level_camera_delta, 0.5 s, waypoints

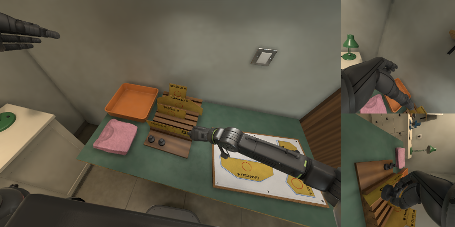R 121 584 337, 0 74 67, -100 2 -2, 14, tips 14 25 104, 20 50 105, 6 52 105, -8 34 48, -18 34 44. L -270 123 318, 56 46 69, 81 -11 -58, 81, tips 13 10 103, 18 -89 104, 3 -89 105, -11 -90 102, -24 -88 86. Base. Camera 1558, 0 79 62, 100 0 0

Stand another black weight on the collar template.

R650512504499537499487t501518494i498492497m499491496r500500500l500501499 L500500500500500500500 B500500500
